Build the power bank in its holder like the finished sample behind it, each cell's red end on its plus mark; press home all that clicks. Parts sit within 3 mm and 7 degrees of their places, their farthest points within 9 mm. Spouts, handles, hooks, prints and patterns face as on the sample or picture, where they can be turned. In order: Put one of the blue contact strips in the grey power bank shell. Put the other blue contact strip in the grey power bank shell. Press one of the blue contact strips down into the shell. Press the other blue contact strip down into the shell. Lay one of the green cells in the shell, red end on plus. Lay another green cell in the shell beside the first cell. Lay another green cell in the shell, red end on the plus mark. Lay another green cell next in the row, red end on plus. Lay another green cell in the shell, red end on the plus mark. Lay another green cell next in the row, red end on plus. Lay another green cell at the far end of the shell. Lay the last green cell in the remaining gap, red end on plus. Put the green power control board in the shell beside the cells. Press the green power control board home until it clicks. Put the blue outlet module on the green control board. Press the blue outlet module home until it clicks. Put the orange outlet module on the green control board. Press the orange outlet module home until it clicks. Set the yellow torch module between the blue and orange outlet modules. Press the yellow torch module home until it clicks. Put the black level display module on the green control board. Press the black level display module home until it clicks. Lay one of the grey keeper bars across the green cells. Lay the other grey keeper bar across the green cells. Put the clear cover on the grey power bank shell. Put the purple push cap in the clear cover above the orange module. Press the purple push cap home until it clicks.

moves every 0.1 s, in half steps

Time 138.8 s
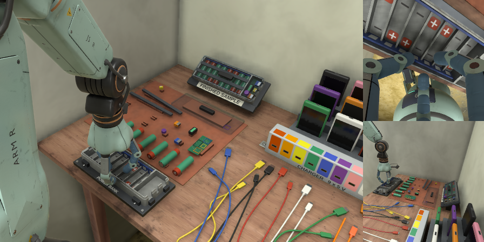C541 R465652374500600500578500437031t500478645i521512646m479512646e452523319

R500524496t500498502
R500530496t500497503
R501530494t500495504
hold
Rt500492506
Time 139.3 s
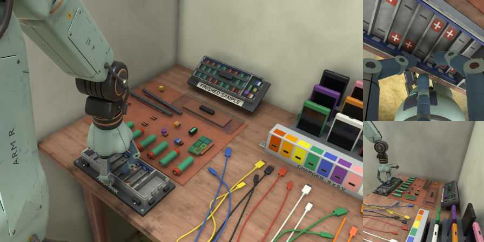C541 R465652375499600502578502437029t500481643i521512646m479512646e452523319

Rt500491506
Rt500490507
R504522493t500489507
R504514493t500488507
R505508496t500488506
